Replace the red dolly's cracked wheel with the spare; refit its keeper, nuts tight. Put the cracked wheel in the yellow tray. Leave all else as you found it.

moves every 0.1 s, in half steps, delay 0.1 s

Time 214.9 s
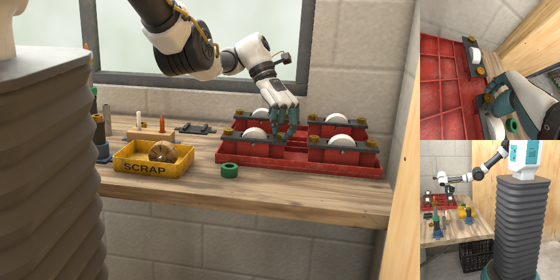C520 R545582494500600500558500419019t513529624i524562625m506564625r490543556l478542551e486524447

R499480497t500495500i500506500m500506500
R498466499500498500500t502483500i501520500m500518500r500500503l500499501
R496450499500484500500t502480499i500521500m500518500r500499504l501498505
R496438499499466497500t502486500i499515500r501496505l500498504
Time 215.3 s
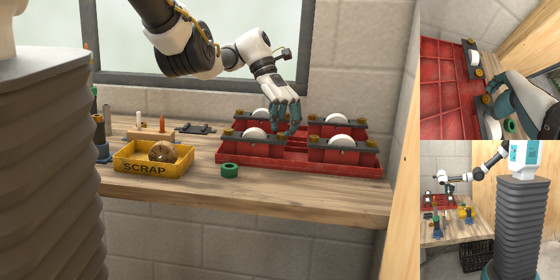C520 R546578494500600500559500419041t513518625i525574626m506575625r490543557l478541551e487525446

R494424500491440488500t501495500r500498506l501499506
R489418500481422476500r500500504
R481420500477412462500r500501503l501500504
R473428497481412453500r500500502l500500502
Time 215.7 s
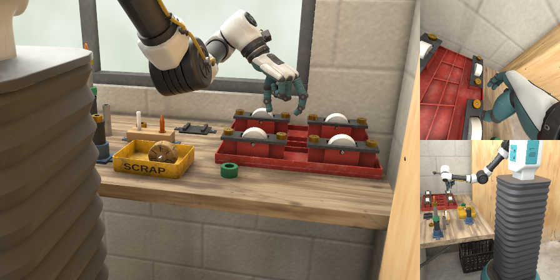C520 R545566494508600495583491444060t515509625i524584625m506584625r490540563l479540557e485532438

R468432493487412447500
R465436490494412445500
R462440489504412442500r500500501
R458442487511412445500
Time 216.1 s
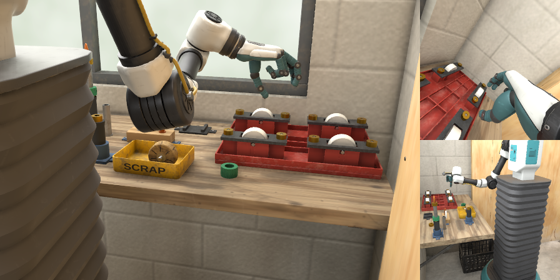C520 R541551493547588504588453506060t515509625i524584625m506584625r490540565l478539559e478543419

R452442485519412445500
R446440485526414452500
R443450486523426464500
R448462492519446477500
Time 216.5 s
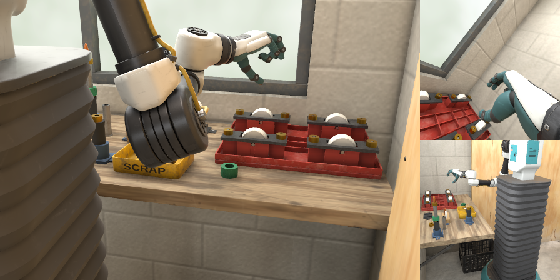C520 R532539491561566545553425539060t515509625i524584625m506584625r490540566l478540559e484544386

R465480498513468488500
hold
hold
hold
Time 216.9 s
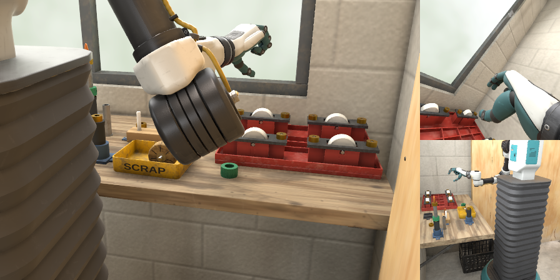C520 R527535491555557560539418542060t515509625i523584625m506584625r490540566l478540559e495536372

hold
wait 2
R499500504
R499500504
hold
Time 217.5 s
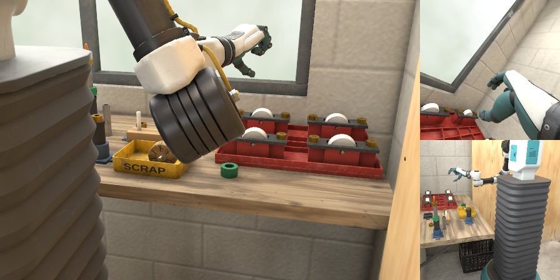C520 R527535491555557561539418542060t515509625i524584625m506584625r490540566l478540559e495536373

hold
hold
hold
hold
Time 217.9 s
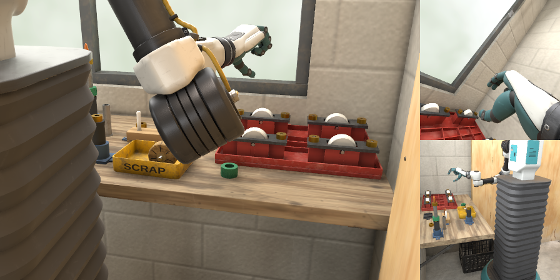C520 R527535491555557561539418542060t515509625i524584625m506584625r490540566l478540559e495536373

hold
hold
hold
hold
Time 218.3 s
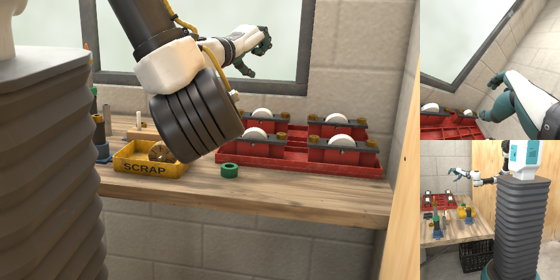C520 R527535491555557561539418542060t515509625i524584625m506584625r490540566l478540559e495536373

done
